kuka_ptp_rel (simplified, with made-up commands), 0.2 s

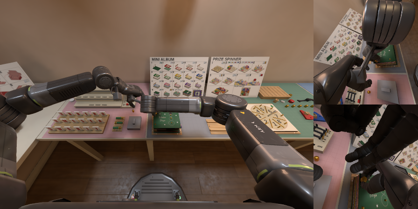R joints 75 11 -92 95 38 -98 107, 476 9 77, 0 1 -100, 92 -40 0, 10, tips 14 33 124, 24 58 125, 5 58 124, -11 43 56, -22 41 51. L joints 86 48 -87 107 88 -53 -2, 464 108 173, -1 0 -100, -50 87 0, 28, tips 15 -25 125, 24 -68 125, 6 -68 126, -10 -40 66, -21 -39 59. Torso joints 312. Base. Head 0 47. Camera 85 1 601, 66 0 -75, 0 -100 0

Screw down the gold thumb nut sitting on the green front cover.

R: GRIP(0.0)
R: SET_thumb({thumb_x -2.7, thumb_y -8.4, thumb_z 3.2})
R: SET_index({index_x 0.3, index_y 3.5, index_z 1.7})
R: SET_middle({middle_x -0.1, middle_y 2.5, middle_z 1.8})
L: GRIP(27.5)
